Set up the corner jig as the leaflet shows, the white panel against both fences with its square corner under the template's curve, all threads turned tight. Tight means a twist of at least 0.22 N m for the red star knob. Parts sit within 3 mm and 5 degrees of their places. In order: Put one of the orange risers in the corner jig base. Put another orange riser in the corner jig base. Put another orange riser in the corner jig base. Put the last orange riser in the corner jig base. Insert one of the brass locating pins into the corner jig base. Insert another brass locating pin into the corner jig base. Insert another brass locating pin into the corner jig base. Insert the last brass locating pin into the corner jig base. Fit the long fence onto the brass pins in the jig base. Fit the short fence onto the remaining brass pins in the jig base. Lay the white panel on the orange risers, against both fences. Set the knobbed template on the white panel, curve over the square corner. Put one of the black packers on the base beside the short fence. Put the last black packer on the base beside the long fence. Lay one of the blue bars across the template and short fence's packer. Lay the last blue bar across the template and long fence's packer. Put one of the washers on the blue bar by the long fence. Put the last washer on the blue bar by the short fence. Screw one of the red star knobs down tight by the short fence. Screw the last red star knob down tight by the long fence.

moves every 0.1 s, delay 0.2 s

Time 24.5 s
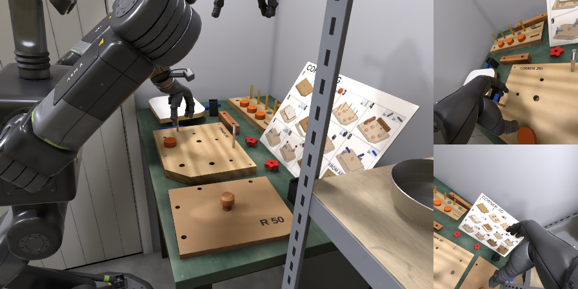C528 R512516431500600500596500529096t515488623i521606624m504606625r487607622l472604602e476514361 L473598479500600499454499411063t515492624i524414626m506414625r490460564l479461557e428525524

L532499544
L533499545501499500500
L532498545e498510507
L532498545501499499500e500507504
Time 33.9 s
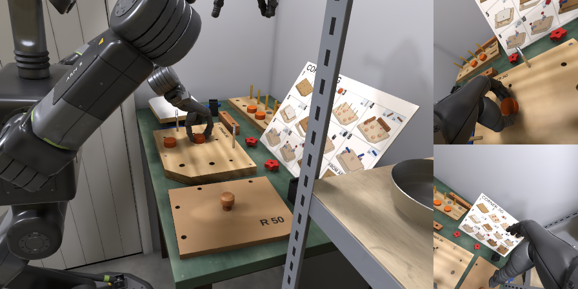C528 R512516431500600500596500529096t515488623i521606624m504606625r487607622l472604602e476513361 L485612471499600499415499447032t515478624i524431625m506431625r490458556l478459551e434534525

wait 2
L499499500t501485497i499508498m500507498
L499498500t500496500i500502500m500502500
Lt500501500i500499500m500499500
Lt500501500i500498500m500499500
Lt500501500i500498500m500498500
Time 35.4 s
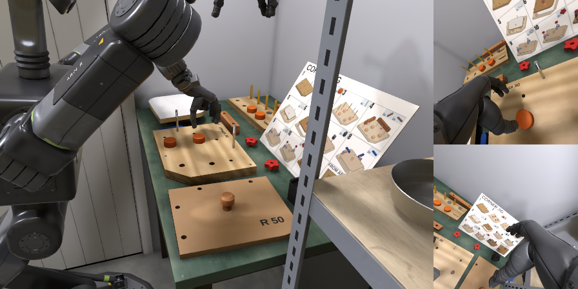C528 R512516431500600500596500529096t515488623i521606624m504606625r487607622l472604602e476513361 L491602479499600499417499444062t515492625i524415626m506415626r490459562l478460557e429532529

L530496541500495499500r500500502
L530496543500494499500r500500501e500509505
L530496543501494499500e503506501
L530497541501494499500e506506499
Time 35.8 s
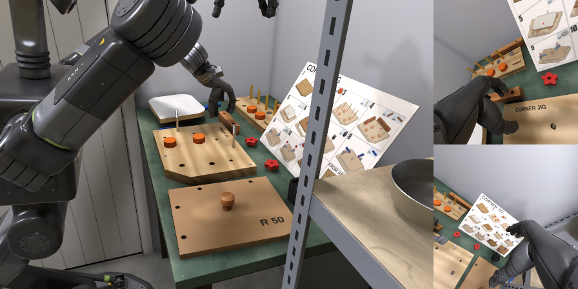C528 R512516431500600500596500529096t515488623i521606624m504606625r487607622l472604602e476513361 L505600497499600499422498437064t515493625i524414626m506414626r490460566l479461559e426535532

L530497541501494499500e510508497
L530495542501494499500e511508496
L530496541501495499500e513509494
L530495540501495499500e516509491
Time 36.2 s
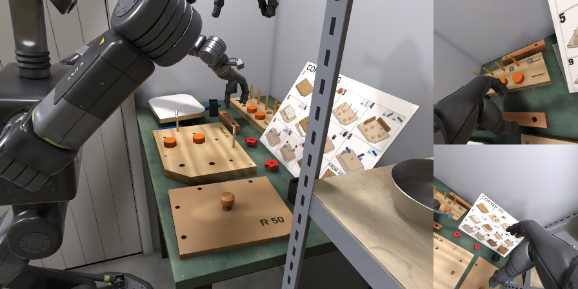C528 R512516431500600500596500529096t515488623i521606624m504606625r487607622l472604602e476513361 L518599516499600500428499430064t515493625i524414626m506414626r490460566l479461560e429538532

L528498539501495499500e520511489
L524504531500495499500
L517511522500496499500
L509516511
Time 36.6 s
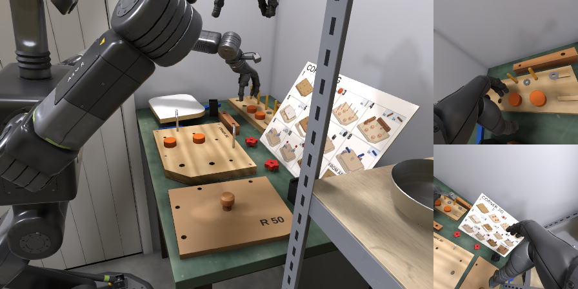C528 R512516431500600500596500529096t515488623i521606624m504606625r487607622l472604602e476513361 L531599534499600500434499425064t515493625i524414626m506414626r490460566l479461560e435542529

L503515503
L500509499
hold
L499499498
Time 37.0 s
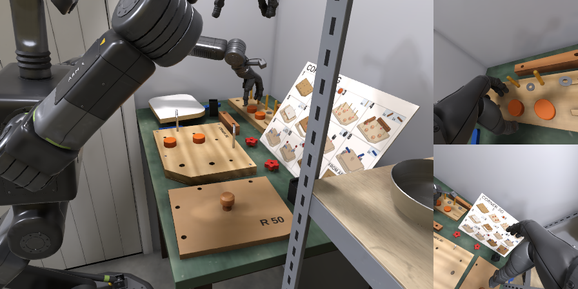C528 R512516431500600500596500529096t515488623i521606624m504606625r487607622l472604602e476513361 L535605538499600500436499423064t515493625i524414626m506414626r490460566l479461560e440548527

hold
hold
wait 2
L499498498
hold
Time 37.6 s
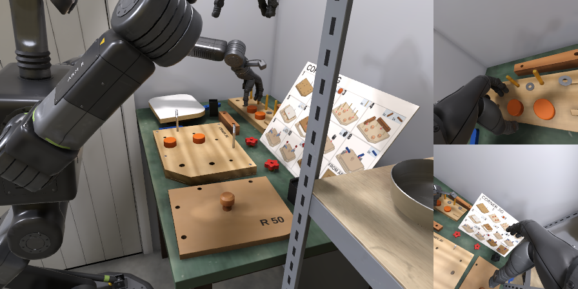C528 R512516431500600500596500529096t515488623i521606624m504606625r487607622l472604602e476513361 L535606538500600500436500423064t515493625i524414626m506414626r490460566l479461560e440548527

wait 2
L500506499t500496500i500504500m500505500
L500514499
L500516499i500505500m500505500
L499513499t500496500i500505500m500506500
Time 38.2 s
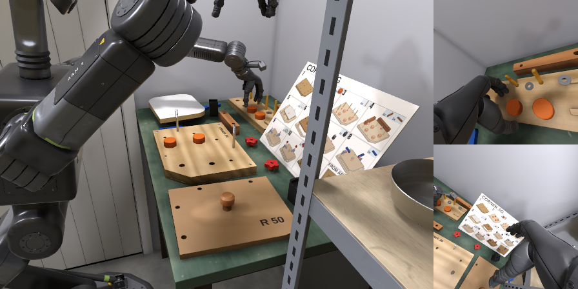C528 R512516431500600500596500529096t515488623i521606624m504606625r487607622l472604602e476513361 L535608538500600500436500423060t515491625i524416626m506417626r490460566l479461560e440548527

L499507499i500505500m500506500
L499501499t500496500i500505500m500506500
Lt500496500i500506500m500506500
Lt500496500i500506500m500506500
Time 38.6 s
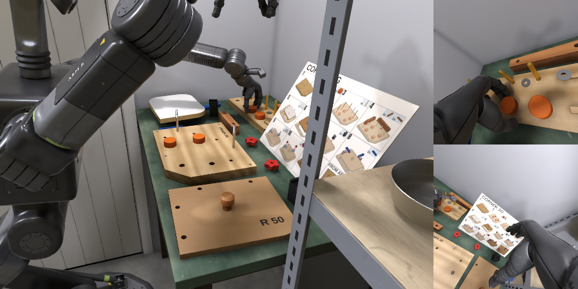C528 R512516431500600500596500529096t515488623i521606624m504606625r487607622l472604602e476513361 L535613538500600500436500423049t515487625i524422626m506424626r490460566l479461560e440551527

Lt500495500i500506500m500506500
Lt500495500i500506500m500501500
Lt500495500i500501500m500500499
Lt500494500
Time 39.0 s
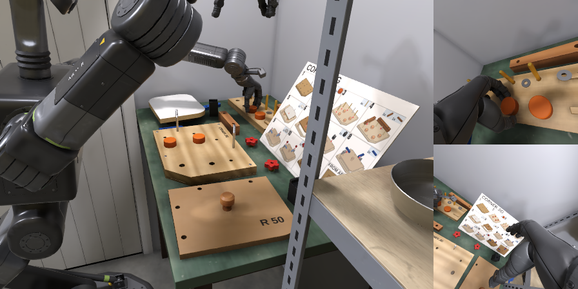C528 R512516431500600500596500529096t515488623i521606624m504606625r487607622l472604602e476513361 L535613538500600500436500423038t515482625i524429626m506429626r490460566l479461560e440551527

Lt500499499i499503499m500502499
Lt501492498i499509498m500507498r500500499l500500499
Lt501484496i499512497m500511497r500500497l500500497
Lt502478495i498514497m500512497l501500497
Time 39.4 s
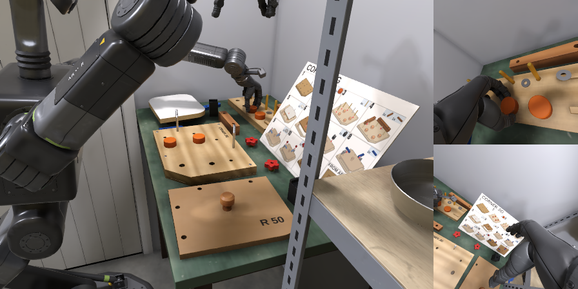C528 R512516431500600500596500529096t515488623i521606624m504606625r487607622l472604602e476513361 L535613538500600500436500423035t515479624i524429626m506429625r490460566l479461560e441551527

Li498513497r500500497
L498497498r500500497l501499497
L498491498m500511496
L498483497r500500497l500500498e501491497
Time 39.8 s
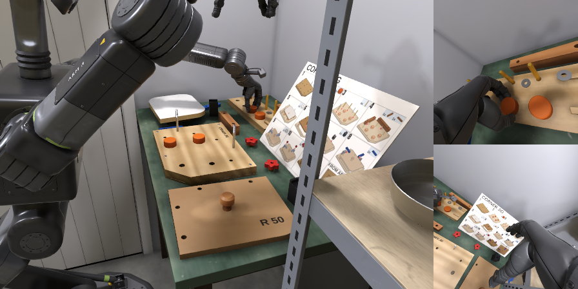C528 R512516431500600500596500529096t515488623i521606624m504606625r487607622l472604602e476513361 L535613538500600500436500423032t515478624i524430626m506430626r490460563l479461556e441551527

L497475494500501500500r500500497l500500498
L493474487501503500500
L485482476500507500500
L478491463500511500500m500510496r500499498l500499499
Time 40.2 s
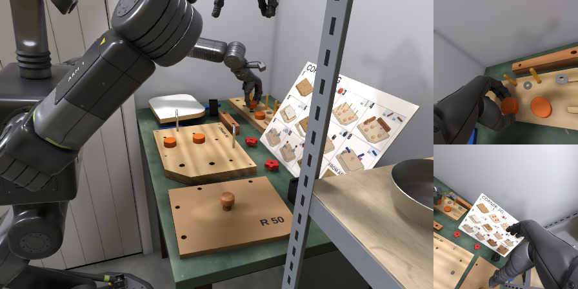C528 R512516431500600500596500529096t515488623i521606624m504606625r487607622l472604602e476513361 L534605536500600500435500424032t515478624i524431626m506431625r490460559l479460553e440548527

L474496457500513500500e481489511
L474497453500514500500e484490508
L474497453500514500500r499499499l500499499e486490506
L473498453500514501500
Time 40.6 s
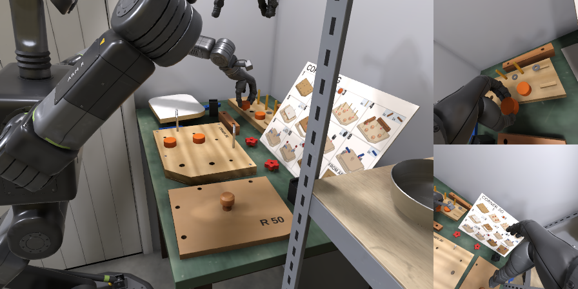C528 R512516431500600500596500529096t515488623i521606624m504606625r487607622l472604602e476513361 L525602521501600501423501436032t515478624i524431626m506431625r490459557l479459552e432542531

L473497453499514501500
L473499453499514501500t502479494r500498499
L474497453499514500500e496493499
L474497453500514500500
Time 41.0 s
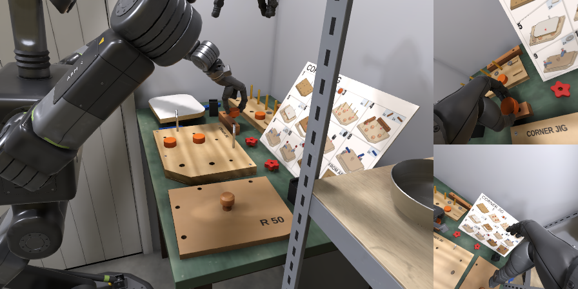C528 R512516431500600500596500529096t515488623i521606624m504606625r487607622l472604602e476513361 L513602501500600500412501453032t515478624i524431626m506431625r490458556l478459551e427539534

L473497452500514500500
L473497453500514501500
L473498454499514501500e505492492
L474498454499514500500
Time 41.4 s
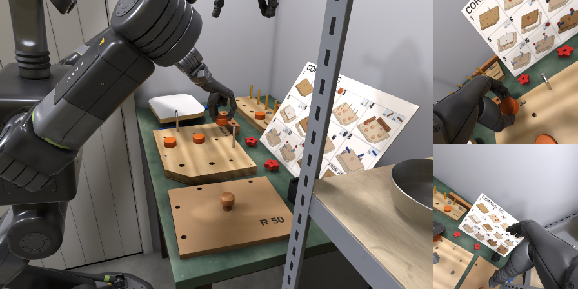C528 R512516431500600500596500529096t515488623i521606624m504606625r487607622l472604602e476513361 L502601481501600501404501472032t515478624i524431626m506431625r490457556l478459551e426536533

L473498453500514500500
L473498453500514501500
L473498454500513501500e513490483
L473498454499513500500e514490480
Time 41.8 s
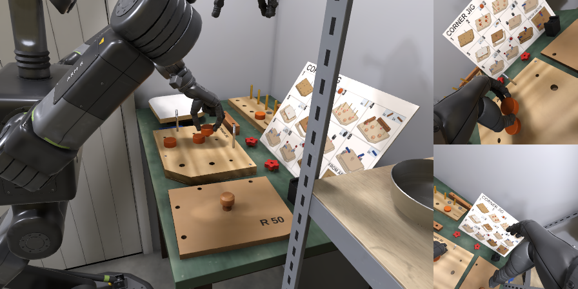C528 R512516431500600500596500529096t515488623i521606624m504606625r487607622l472604602e476513361 L490600461501600501400501493032t515478624i524431626m506431625r490457556l478459551e429533529

L474497454499514500500e515491479
L476498457500513500500e516492478
L479506464500511500500e517497479
L485514475500508500500
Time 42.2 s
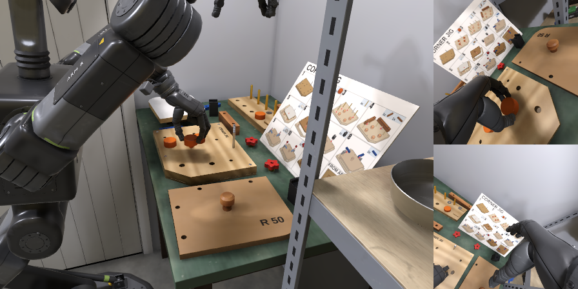C528 R512516431500600500596500529096t515488623i521606624m504606625r487607622l472604602e476513361 L479600442501600500401500513032t515478624i524431626m506431625r490457556l478459551e435529520

L492517487499504501500
L497515496
L499508500
hold
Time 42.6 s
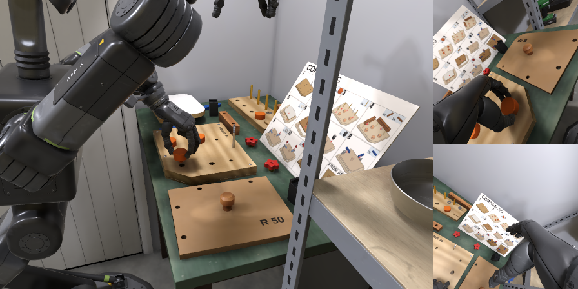C528 R512516431500600500596500529096t515488623i521606624m504606625r487607622l472604602e476513361 L474606433500600500403500522032t515478624i524431626m506431625r490457556l478459551e442529513

hold
L499499500
hold
hold
